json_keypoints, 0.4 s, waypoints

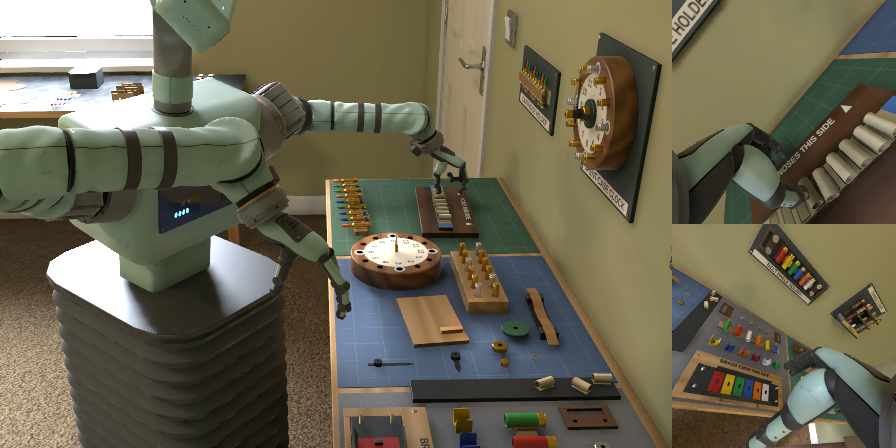R 468 -148 275, 1 0 -100, 99 17 1, 81, tips 13 -10 103, 18 89 104, 3 90 105. L 158 735 56, -1 0 -100, -79 -61 1, 26, tips 13 -12 105, 13 -66 105, 5 -36 63. Base. Camera 1002 -752 753, -57 70 -42, 78 63 -1
{"right": {"points": [467.4, -148.0, 395.5, 418.7, -156.8, 275.1, 517.8, -139.5, 275.8], "thumb": [12.6, -10.3, 103.3], "index": [17.8, 89.0, 104.3], "middle": [3.4, 89.6, 105.3]}, "left": {"points": [159.1, 735.8, 175.9, 140.0, 721.3, 56.0, 176.6, 749.7, 55.7], "thumb": [13.2, -12.3, 104.5], "index": [13.1, -66.0, 105.4], "middle": [5.4, -36.4, 62.6]}, "base": [0.0, 0.0, 0.000]}

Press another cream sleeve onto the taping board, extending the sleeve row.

{"right": {"points": [467.1, -147.8, 395.7, 418.4, -156.6, 275.4, 517.5, -139.3, 276.1]}, "left": {"points": [160.6, 736.9, 169.3, 141.5, 722.5, 49.4, 178.2, 751.0, 49.2], "thumb": [13.2, -12.9, 104.5], "middle": [5.4, -36.4, 62.7]}, "base": [-0.1, 0.1, 0.000]}
